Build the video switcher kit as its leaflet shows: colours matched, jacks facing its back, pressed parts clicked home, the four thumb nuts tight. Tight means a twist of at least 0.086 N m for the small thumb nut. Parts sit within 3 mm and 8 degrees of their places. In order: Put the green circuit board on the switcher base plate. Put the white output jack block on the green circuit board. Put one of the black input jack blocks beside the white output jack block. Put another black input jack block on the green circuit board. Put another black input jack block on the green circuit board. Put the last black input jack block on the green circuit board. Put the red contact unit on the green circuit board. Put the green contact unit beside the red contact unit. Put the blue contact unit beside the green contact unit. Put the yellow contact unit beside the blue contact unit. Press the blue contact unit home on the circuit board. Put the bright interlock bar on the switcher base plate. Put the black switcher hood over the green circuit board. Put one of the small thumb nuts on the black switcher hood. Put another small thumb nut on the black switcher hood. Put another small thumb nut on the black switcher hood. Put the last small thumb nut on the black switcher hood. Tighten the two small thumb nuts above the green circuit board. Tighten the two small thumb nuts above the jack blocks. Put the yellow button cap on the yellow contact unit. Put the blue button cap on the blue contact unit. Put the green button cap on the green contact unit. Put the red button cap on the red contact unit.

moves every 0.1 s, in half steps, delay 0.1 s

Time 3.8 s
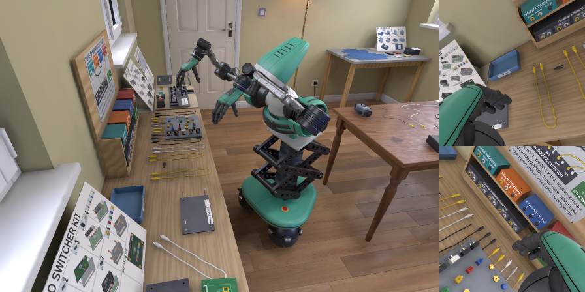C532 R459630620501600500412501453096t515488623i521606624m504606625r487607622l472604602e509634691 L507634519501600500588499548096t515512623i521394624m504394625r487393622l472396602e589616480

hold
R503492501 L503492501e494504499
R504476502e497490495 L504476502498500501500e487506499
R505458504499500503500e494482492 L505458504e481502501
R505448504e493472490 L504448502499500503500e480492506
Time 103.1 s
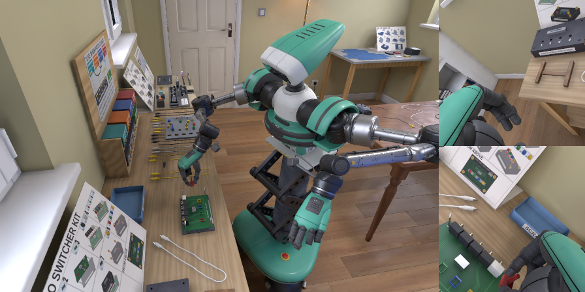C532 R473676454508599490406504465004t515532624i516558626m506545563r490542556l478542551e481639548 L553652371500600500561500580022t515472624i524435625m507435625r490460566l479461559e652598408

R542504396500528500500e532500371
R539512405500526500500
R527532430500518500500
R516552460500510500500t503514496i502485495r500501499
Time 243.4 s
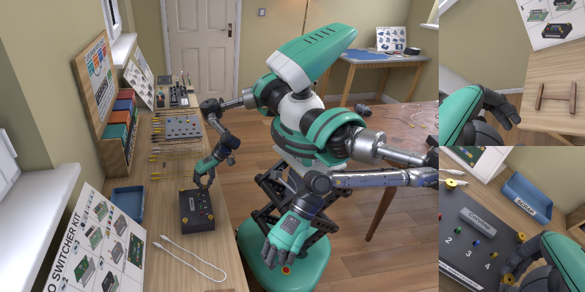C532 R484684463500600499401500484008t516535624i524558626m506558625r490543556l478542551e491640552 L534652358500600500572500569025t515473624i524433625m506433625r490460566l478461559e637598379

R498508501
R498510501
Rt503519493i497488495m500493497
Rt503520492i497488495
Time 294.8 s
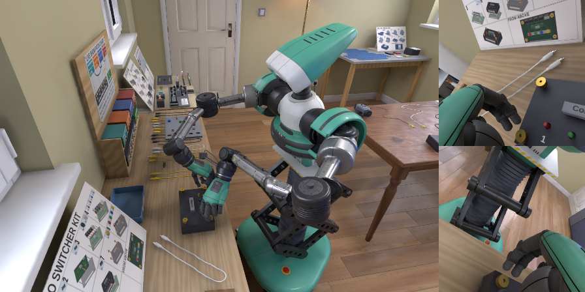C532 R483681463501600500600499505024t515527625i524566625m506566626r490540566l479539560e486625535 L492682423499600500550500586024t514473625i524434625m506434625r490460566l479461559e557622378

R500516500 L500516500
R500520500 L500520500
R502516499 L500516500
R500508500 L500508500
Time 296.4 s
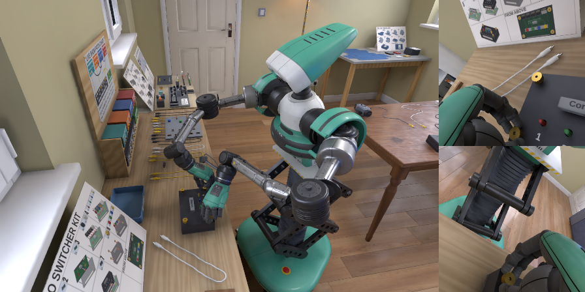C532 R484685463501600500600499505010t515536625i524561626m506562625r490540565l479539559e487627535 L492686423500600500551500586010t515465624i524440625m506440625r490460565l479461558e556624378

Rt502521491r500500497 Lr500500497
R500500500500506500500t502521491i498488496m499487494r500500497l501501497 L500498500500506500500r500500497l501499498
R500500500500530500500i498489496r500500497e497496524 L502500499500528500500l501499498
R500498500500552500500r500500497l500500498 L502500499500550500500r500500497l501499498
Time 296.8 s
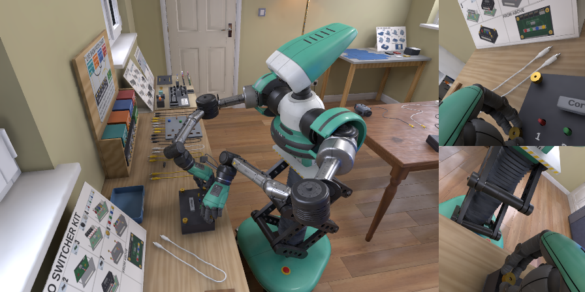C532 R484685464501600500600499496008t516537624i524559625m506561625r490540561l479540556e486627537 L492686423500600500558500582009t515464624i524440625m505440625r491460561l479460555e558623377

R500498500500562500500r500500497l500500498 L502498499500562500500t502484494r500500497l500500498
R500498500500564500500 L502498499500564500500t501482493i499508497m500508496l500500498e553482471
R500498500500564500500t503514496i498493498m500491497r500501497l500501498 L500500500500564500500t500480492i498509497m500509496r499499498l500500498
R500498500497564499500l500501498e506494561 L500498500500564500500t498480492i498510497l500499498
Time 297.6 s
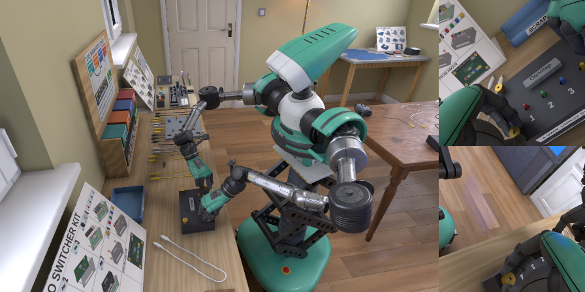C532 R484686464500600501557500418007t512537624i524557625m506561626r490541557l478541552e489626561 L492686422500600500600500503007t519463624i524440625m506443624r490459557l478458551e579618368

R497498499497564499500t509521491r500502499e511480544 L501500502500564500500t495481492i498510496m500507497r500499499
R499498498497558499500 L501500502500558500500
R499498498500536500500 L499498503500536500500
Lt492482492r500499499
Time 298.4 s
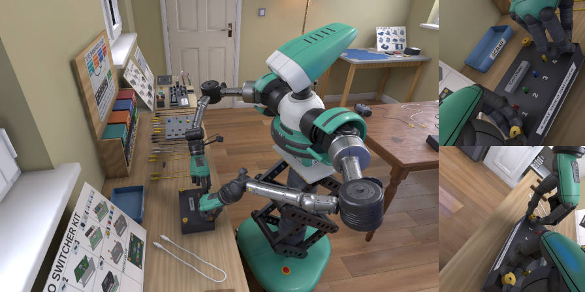C532 R484686464501600500522500402006t511537623i525556624m506560626r490543556l478541551e491623568 L492686422500600500594500466006t520463624i524440625m505443624r490457556l478458551e582615367

Rt502505499i499498500m500497499 Lt498496499i500502500m500501500
Rt500499500i500501500m500501500 L501500502500502500500t500501500i500499500m500499500
Rt500499500i500501500m500501500 Lt500501500i500498500m500498500
Rt501499500i500502500m500502500 L501500502500500500500t499502500i500498500m500498500
Rt501499500i500502500m500503500 Lt499502500i500498500m500497500
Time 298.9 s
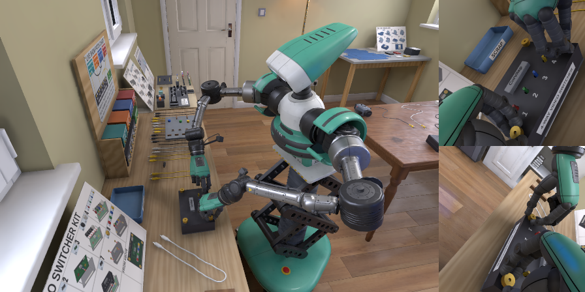C532 R484685464501600500522499402011t510534624i525558625m506562626r490543556l478541551e491623568 L492686422500600500594500465010t521465624i524438625m505442624r490457556l478458551e582615367

Rt502494500i500506500m500506500r500499502l500499501 Lt498506500i500495500m500493500r500501502l500501501
Rt504493500i500508500m500503500r500498504l500499503 Lt496507500i499496500m501491500r500501504l501502503
Ri499507500r500499503l500499503 Lt496505500i499498500r500502507l501502506
Rt503498500i499502500r500499506l501499505 Lm501497501l500500504
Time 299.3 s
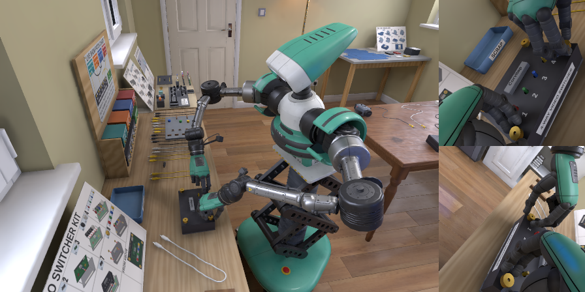C532 R484685464501600500522500402022t513528624i525565625m506567626r490541559l478540553e491623568 L492686423500600500594500465022t518471624i524433625m505434624r490458558l479460553e582615367

Rm500500499r500499505 L500498500t498501500r500501503l500501502
R500494500r500499505l500500503 L500492500m501501500r500500502l500500502
R501486502500498500500i500500501r500500502l500500502 L500484500500498500500r500500502
R501480502500488500500r500500502l500500502 L501478497500488500500m500501500l500500502
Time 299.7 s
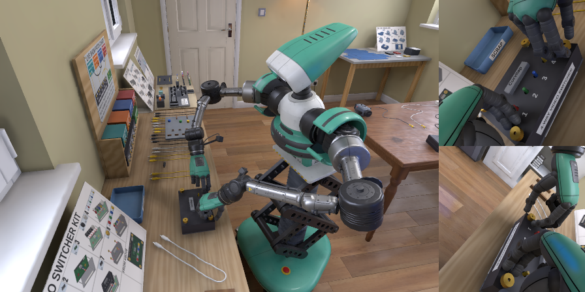C532 R484684464501600500522500402024t515527624i524566625m506566625r490540564l478540557e491622568 L492685423500600500594500465024t516472624i523434625m506433625r490460563l479461557e582614367

R503480501500472500500 L502480499500472500500r500500502
R500488500501446502500 L501488502500446500500l500500501
R499496498501424502500 L499496503500424500500
R498500497500414500500e482512432 L498498501500412500500
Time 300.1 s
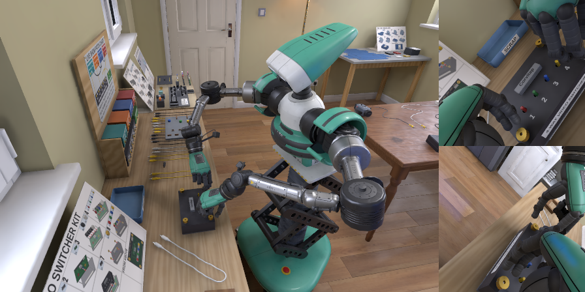C532 R484681464500600500549500413024t515527624i524566626m506566625r490540566l478540559e489624562 L492682422500600500600500493024t515472624i523434625m506434625r490460566l478461559e580615367

R498500497500412500500 L499500503500410500500
R499500498500410500500 L499500503500412500500e426506527
R500500500500410500500 L498498504500412500500
R499498498501412502500e496494410 L498498504500410500500
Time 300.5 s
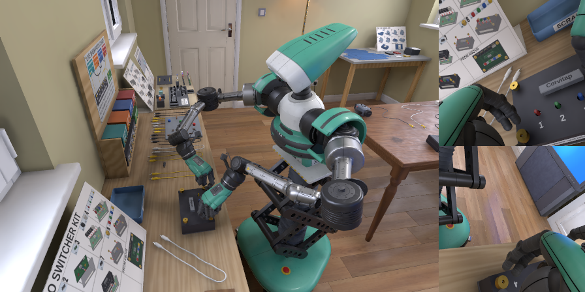C532 R484681464500600499588499452024t515527624i524566626m506566625r490540566l478540559e487625550 L492682423500600501588500547024t515472624i523434625m506434625r490460566l478460559e570617370

R501500497501420502500 L499500503499418498500
R501498497503450501500 L501500502499450498500
L501502502499482498500
R498498501501498502500 L501500502
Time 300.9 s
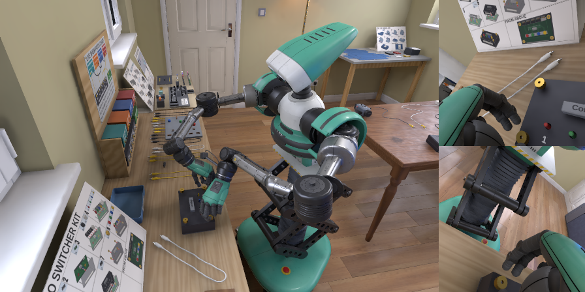C532 R484681463501600499600499504024t515527624i524566626m506566625r490540566l478540559e486625535 L491681423499600500551500586024t515472624i523434625m506434625r490460566l478460559e557620378

hold
R500500500
hold
R502500499
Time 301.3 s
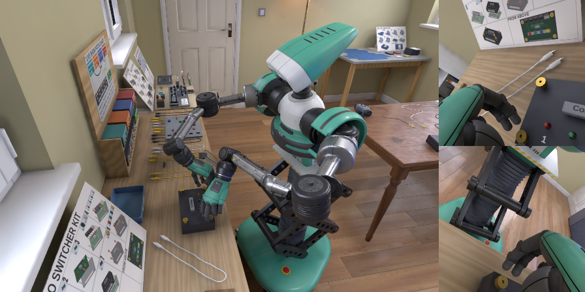C532 R483681463501600500600499505024t515527624i524566626m506566625r490540566l478540559e486625535 L492681423500600500550500586024t515472624i523434625m506434625r490460566l478460559e556620378

hold
hold
R501500502 L500500500
R498508501 L501508502
R497516502 L501516502
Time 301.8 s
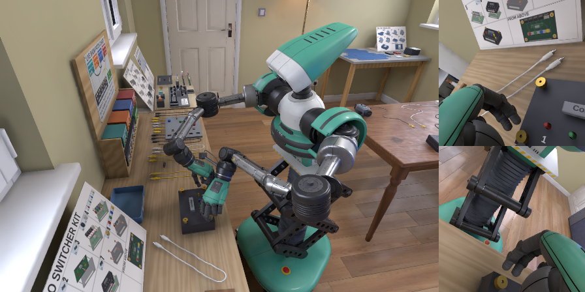C532 R484681463501600500600499505024t515527624i524566626m506566625r490540566l478540559e486625535 L492682423500600500550500586024t515472624i523434625m506434625r490460566l478460559e556620378

R498518501 L501520502
R500516500 L499516503
R500510500 L499510503
hold
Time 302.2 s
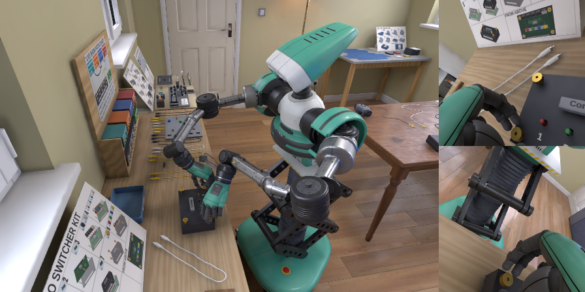C532 R483685463501600500600499505024t515527624i524566626m506566625r490540566l478540559e487626535 L492685423500600500550500586024t515472624i523434625m506434625r490460566l478460559e556622379

hold
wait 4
R501498502
hold
hold
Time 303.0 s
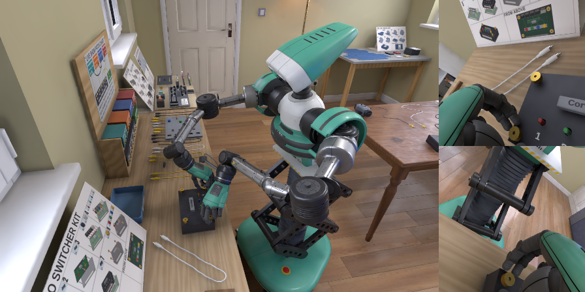C532 R483685464501600500600499505024t515527624i524566626m506566625r490540566l478540559e487627535 L492686424500600500550500586024t515472624i523434625m506434625r490460566l478460559e556622379

hold
R500500500t500504501i499494500m500496501 Lt500496500i500504500m500505500
hold
Rt500504500i500493499m500495500 Li500504500m500505500
Rt500506500i500493500m500494500 Lt499497500i500504500m500505500
Rt500506500i500499500m500499500 Lt499497500i500504500m500501500
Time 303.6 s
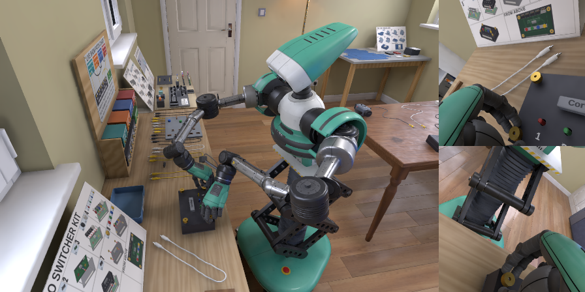C532 R483685464501600500600499505016t515531625i524561626m506563626r490540566l478540559e487627535 L492686424500600500550500586016t516469624i523437625m506438626r490460566l478460559e556622379

Lt500497500i500503500m500500499
Rt500504498i499495498m500496498 Lt500497500i500499500m500499499
Rt501512495i498489497m500490496r500500498l501500499 Lt500499501
Rt502519492i498485495m499487494r500500497l501500497 Lt501495499i499505499m500504499
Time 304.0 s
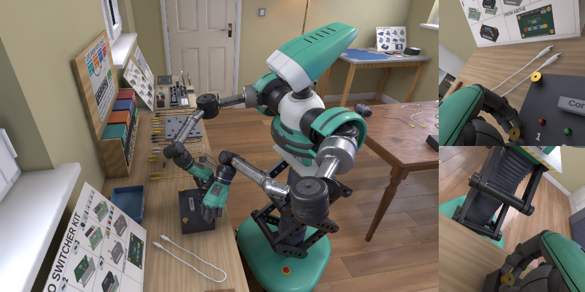C532 R483685464501600500600499505011t515535625i524560626m506562626r490540566l478540559e487627535 L492686424500600500550500586013t515466624i524438626m506438625r490460566l478460559e556622379

Rt502522492i497485495m499487494 Lt501490497i499509498m500508498r500500497l501500498
Ri497487495r500500497 Lt502485494i499510497m500509497
Rt502521492i497487495r500500497l500500498 Ll501500497
R498498501500514500500m500489496l500500498 L500498500500514500500t502485495i498508498m499509497r500500497
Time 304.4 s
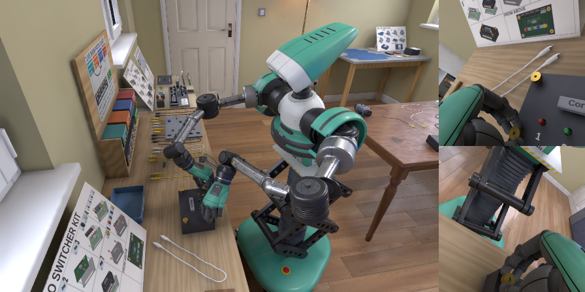C532 R483685464501600500600499505008t515536624i524558626m505559625r490540562l479540556e487627535 L492686424500600500550500586009t515464624i524441625m506440625r490460563l479460557e556622379

R498498501500538500500r500500497l500501498e495496535 L502498499500538500500l500500498e527486479
R499498503500556500500 L502498499500556500500r500500497l500500498
R499498503500564500500m500489495r500501497l500501498 L502498499500564500500i499508497r500500497l500500498
R500498500500564500500 L500500500500564500500t500483494i499510496m500508496l500499498
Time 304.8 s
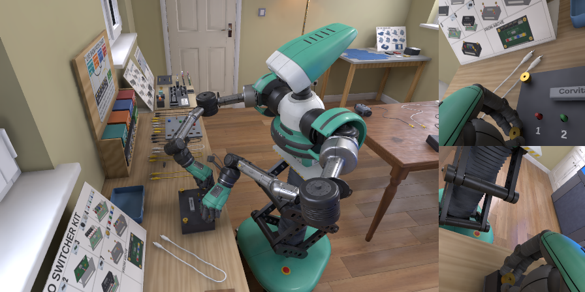C532 R483685464501600500595500470006t512537624i525557626m506560626r490540559l479541553e486627544 L492686423500600500577500563008t518464624i524441626m505442625r491460560l479460554e564620373

R500498500498564501500e506496561 L500500500498564501500t498486495i499509497m501506497r499499497l500499498e553484475
R500498500498566501500t507520492m500487494r500501498l500501498 L500498500498564501500t496486495i498509497l500499498
R497498499497566499500 L500498500500564500500t495484494i497510497
R499498498497566499500t511520492i497491496m499486493 L501500502503564501500t493482492i497512495m500506497r500499499l500499499
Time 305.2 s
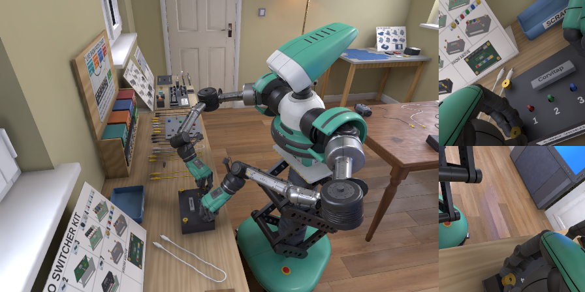C532 R484685464500600500572500431005t508537623i524554625m507561626r490542556l478542551e488626557 L492686423500600499598500522007t521464624i524440626m506443624r490459557l478459552e575617369

R497498499500566500500t513520493i497492497m498485493r499502499e511486551 L501500502501564502500t492480492i497514495m500507497l500499499
R497498499500566500500t516520492 L501500497500564500500t492482492i498511495m500510495r500498499
R497498499498566501500 L501500497499564498500t491483493i498510496m500511495
R498496497497552499500i499496498m500483492 L501500497500550500500t489483493m500510495e512486496
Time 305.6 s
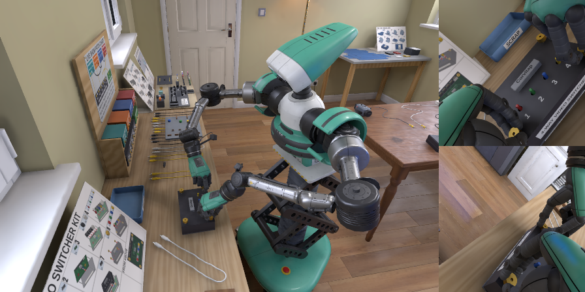C532 R484686465500600501533500406003t516539623i523550624m505562626r490543556l478542551e490624567 L492686423500600499597500476004t523461623i523442625m505442625r490457556l478458551e581615367

Rt505518493 Lt487484493i498511496
R496496498500508500500t501516493i499498499m500482491 L502498499502508499500t494483493i499512496m500509496
hold
Rm498484492
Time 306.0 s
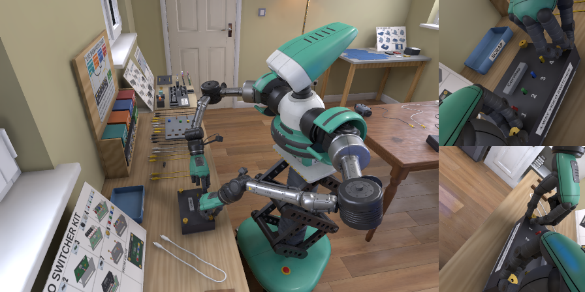C532 R484685464501600500522500403002t519539623i523550623m508562626r490543556l478542551e491623568 L492686423500600500594500465002t525459623i524442625m505444624r490457556l478458551e581614367

hold
R499496498498510501500t500517493i500499500m498482492 L502498499500508500500
R499498498498524501500 L501500497500522500500
R498498501500526500500t498517493i499494497m500487494e501486509 L502498496499526498500
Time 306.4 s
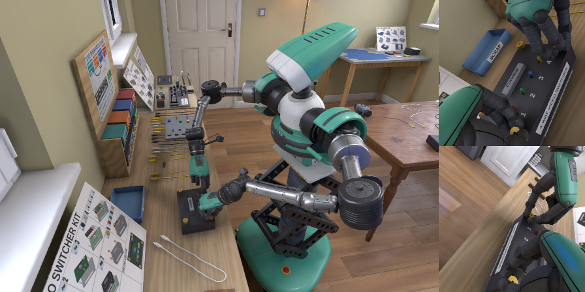C532 R484686464501600500515499401000t521543622i523551624m506560626r490543556l478542551e491623569 L492686423499600500591501458001t527459622i525442626m505444624r490457556l478458551e581614367

R498496501500516500500
L501498497
L501498497500500500500
hold
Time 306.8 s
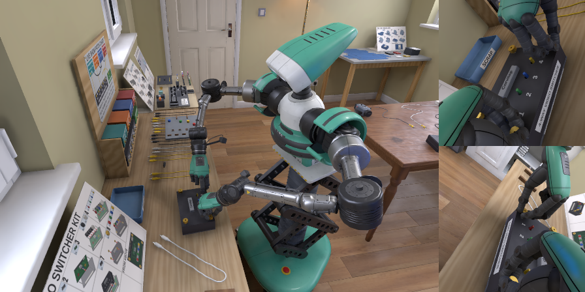C532 R484685464501600499508499400000t520543622i524552624m506561626r490543556l478542551e491621570 L492686423499600500588501452000t527457622i525442626m505444624r490457556l478458551e581614367

Lt491485494i496513496m501509496
Rt499508497i499496498m500493497 Lt492488495i497511496m501507497r500500501
Rt500501500i500500501m500499500 Lt491499499i498504498m501500499r500502503l500501501
Rt500499500i500501500m500501500 Lt489511502i500495500m501492501r500501505l500501504
Rt500499500i500501500m500501500 Lt488515502i500493499m501489501r500502505l501502505
Rt499498500i500502499m500501499 Lt487515502i500493499m501489501r500501504
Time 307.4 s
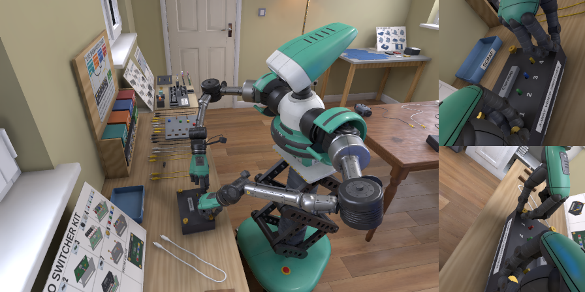C532 R483685464501600500508499400002t521541622i524554625m507563627r490543556l478542551e491621570 L492686423499600500588501452010t523464623i525438626m506440625r490459560l478459553e581614367

Rt499497500i500503500m500502499 Lt492509500i499495499r500500502
Rt497490501i500509500m500506499r500498504l500499503 Lt498503500i499498500m500499500r500500502l500500502
Rt495486502i500509501m500504500 Lt500499500r500500502
Rt495489502i500508501m500501500r500498507l501498506 Li500501501r500500502l500500502
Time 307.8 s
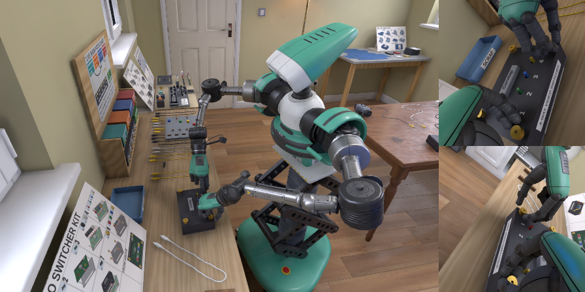C532 R483685464501600500508500400009t520537622i524558624m507565626r490543556l478542551e491621570 L492686423499600500588501452027t513475624i524433625m506432625r490459563l479460556e581614367

Rt497495501r500500504l500499503 Lr500500502l500500502
R500494500r500500504l500500503 L500494500
R501484502i500501500l500500502 L501484502t501500500
R501478502t499500500r500500502 L501478502
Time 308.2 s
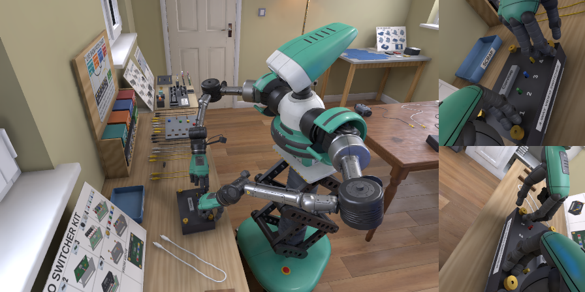C532 R483684464501600500508500400024t516527624i524566625m507567626r490541563l478540557e491621570 L492685423500600500588500452024t514473624i524434626m506433625r490459565l478460559e582613367

R500478500r500500502 L502476499
R500482500l501500501 L502484499
Rr500499501 L500492500
Rr500499501
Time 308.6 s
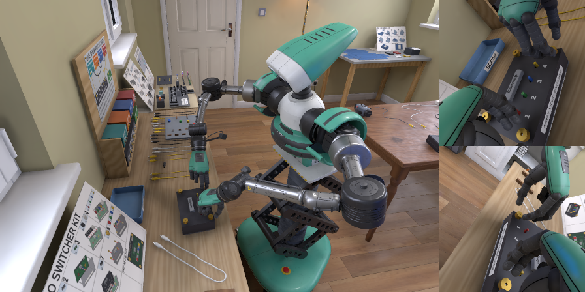C532 R483680464500600500508499400024t515527624i524566625m507567626r490541565l478540558e491619571 L492681423500600500588500452024t515473624i524434626m506433625r490459566l478460559e582613367

Rl500499501
hold
R494500499500496500500t500505500i500495500m500494500 L494500499500496500500t500495500i500506500m500505500
R485498496500486500500t500510500 L486498497500488500500t500490500m500510500
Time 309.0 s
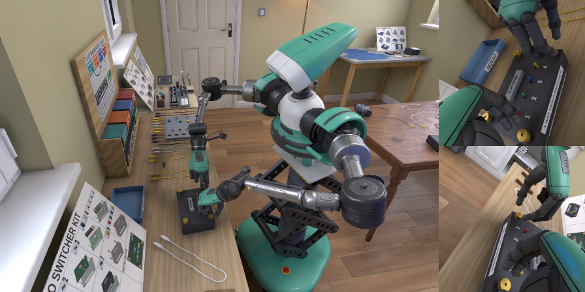C532 R483680464501600500508500400024t515527624i524566625m507566626r490540566l478539559e491619571 L492681423500600500588500452024t515473624i524434626m506434625r490459566l478460559e582613367

R471498493501476502500t500505500i500495500m500494500 L474498494500478500500i500507499m500505500e479492505
R460498491501468502500t500504500i500495500m500494500 L463498492500468500500t500496500i500506499m500505500
R454500490500464500500t500502499i500498499m500498499 L458498492500464500500t500501500i499502500m500501500
R452498490500462500500t501512496i499494498m499494497r500501498l501500499 L455496492500464500500t500495498i499504499m500505498
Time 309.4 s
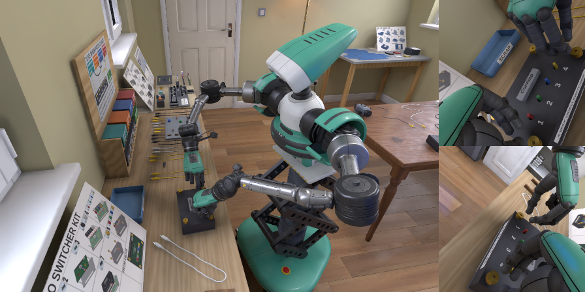C532 R475680463500600500530500405008t515535624i524559625m507558626r490540566l478539560e489622564 L484681421500600500596500472007t515465624i524443625m506442625r490459566l478460559e576612368

R454498490500462500500t500501500i500499500m500499500r500501500l501500500 L455496492500462500500t500499500i500501500m500502500
R454498490500462500500t501507498i499496499m500495499r500500499l500500499e487504443 L457496491500462500500t500496499i500502499m500502499
R453500491501462502500t502513495i499492498m500492497r500500497l500500498 L458496492500464500500t501490497i499505498m500504498r500500498l501500498
R453498491501462502500t500497502i500500501m500501501r500500501l500500501 L458498492498464501500t500501501i500500501m500499501r500500501l501501500
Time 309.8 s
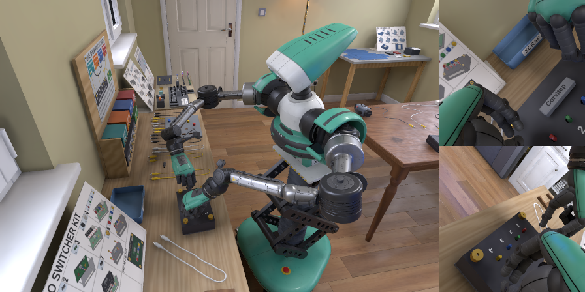C532 R465680461501600500555500417000t516544622i523554624m506553624r490540565l479539558e487624552 L475680419500600500600500499000t515460623i523445624m506445624r490459565l478460559e568612371

R462500490500468500500t500499501i500501501m500501501r500500501l500500501 L464498493498468501500t500499500i500499500m500501500r500501500
R471498493500476500500t499493503i500503501m500504502r500500502 L472498495500476500500t501495498i500502499m500503499r500500498l500500499
R483498497501466502500 L483498497500464500500t500503501i500499500m500499500r500500501l500500501e473496517
R492498498499442503500 L494500499500432500500m500497501r500500501e458496527
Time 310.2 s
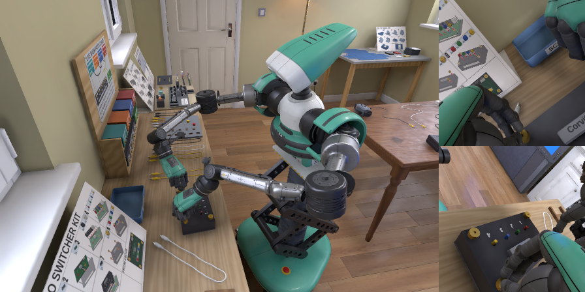C532 R459680459501600500573499432002t515538624i523556625m506555625r490540566l478539559e486624540 L469680418501600500597499523000t516457622i523446624m506447624r490460564l479461558e561612375

R499498498499442503500m500501500 L500498500500406500500
R502502499500468500500 L500502500500396500500
L498500501500394500500e427510560
L501500502499394498500
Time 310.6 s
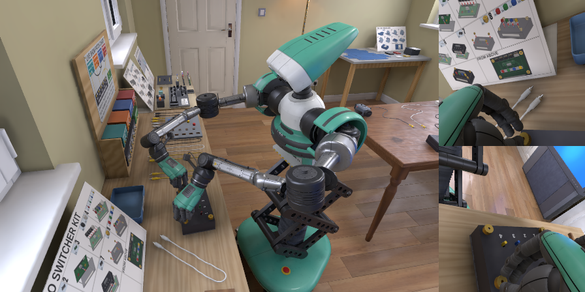C532 R459680459501600499589499454004t515537625i523557625m506556625r490540566l478539559e487624530 L469680418500600501558499581004t515463624i523444625m506443625r490460566l479461560e548614384

R499498503 L501498502499394498500
L504500502499394498500e441518573
L504500502499418498500e456504560
L501500502499460498500
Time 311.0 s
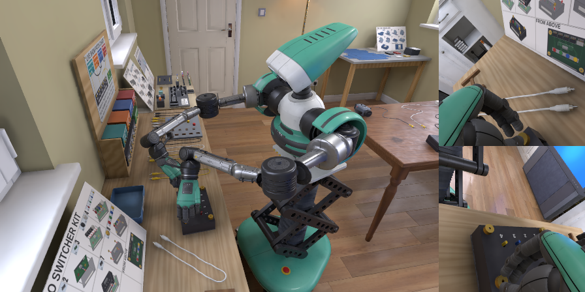C532 R459680459501600499588499453004t515537625i523557625m506556625r490540566l478539559e487624531 L469680418500600500491500600004t515463624i523444625m506443625r490460566l479461560e537617398

hold
hold
L502498499500500500500
L500498500
R500508500501510502500 L499508503500508500500
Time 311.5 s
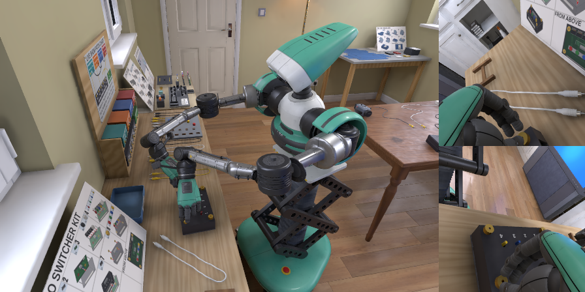C532 R459680459501600500588499453004t515537625i523557625m506556625r490540566l478539559e487624531 L469680418500600500486500599004t515463624i523444625m506443625r490460566l479461560e536617399

R503522501501526502500 L499522506500524500500
R504526502500552500500 L501524504500552500500
R501514504500584500500e496504600 L501512502500586500500e539482444
R499512506500604500500m500503502e502494613 L501510502500606500500m500499502e554476431
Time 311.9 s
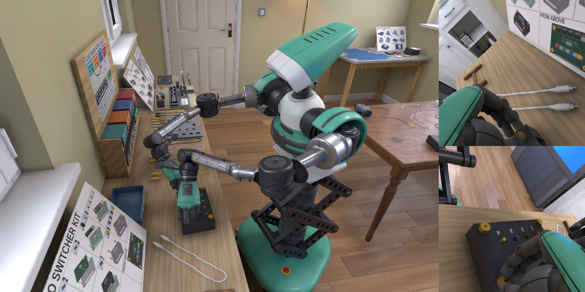C532 R459682459500600500573500431004t515537625i523557625m506554623r490540566l478539559e486625543 L469683418500600500513500599003t516463624i523444625m506445624r490460566l479461560e540616393

R499512506501608497500t500501499m500503503e507484602 L500508500500608500500e564480431
R501512504501602497500m500504503e510474578 L502508499500600500500t498501500m501497503e566486437
R501512504499590498500i501499500e509470555 L502508499500590500500m501496503e560494449
R502512503499580498500m501504504e505468535 L502508499499582498500m501495503e555496460
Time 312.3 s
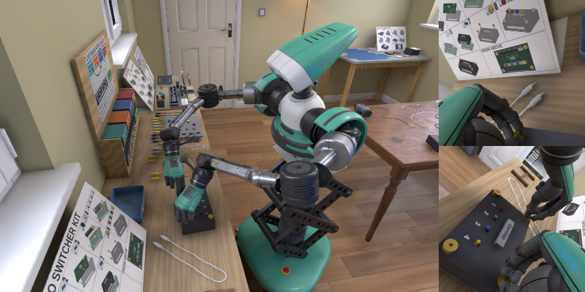C532 R459682459500600500506500400004t515537624i523557625m506555623r490540566l478539559e488620560 L469683418499600500577501564002t516463624i523444625m506447624r490460566l479461560e553612380

R502512503501576497500m501505504e504478519 L502508499500578500500m501494504e549498466
R502512503501578497500e500492507 L499508498502580499500m501493504e547498473
R504514502501580497500i499500500 L501510497502582499500t499500500m500492504e537488479
R504514502501578497500m500505504 L501510497500580500500m500491505e521488488
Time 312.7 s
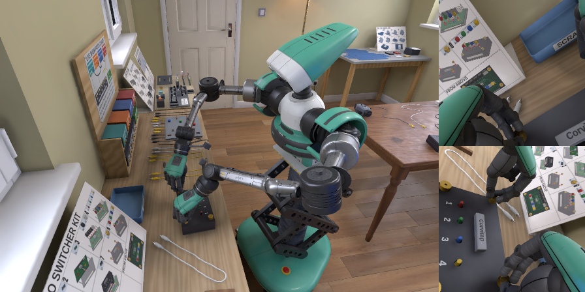C532 R459682459500600500458500409003t515537624i524556625m506555624r490540566l478539559e488617562 L469683418500600500598500519003t515463624i523444625m506447623r490460566l479461560e560611375

R503514501501574497500m500505504 L501510497500574500500m500490505e514492493
R502514499502572496500 L498510497500570500500m501489505e505508497
R502514499502572496500m501506504 L498510497500568500500
R500516500503572498500 L497510495500570500500m501488505e492546503
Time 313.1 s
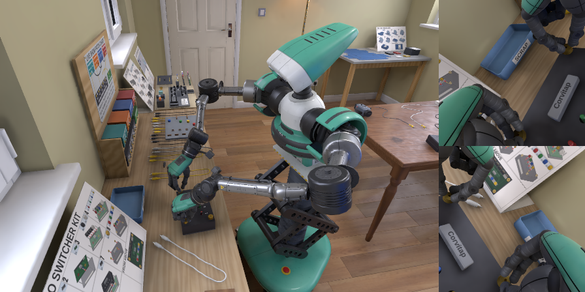C532 R460682459500600499414499450003t515538624i523556625m506556625r490540566l478539559e487618555 L469683418500600499591500459003t514463624i523444625m506447624r490460566l479461560e564610373

R500516500503574498500 L495508496501572497500t501500500m501487506e487566509
R500516500502578496500m500506503 L495508496501578497500m501487506e475572520
R500516500502592496500 L496510498502592499500m501487506e452556536
R499516498502606496500 L496512498500606500500e424534555
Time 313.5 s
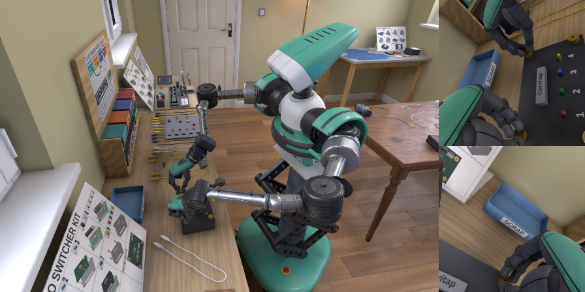C532 R460682459500600499400500494003t515538624i523556625m507556625r490540566l478539559e486620546 L469683418500600499563499423004t515463624i523443625m506445625r490460566l479461560e561620375

R499516498501614497500m500507503 L496512501499614498500e407518576
R500516500501604497500e517512408 L497512502501606497500i500501500e408508588
R501514502503564498500e511498442 L497510502501566497500m500487505
R501512502503524498500m501508505e506498477
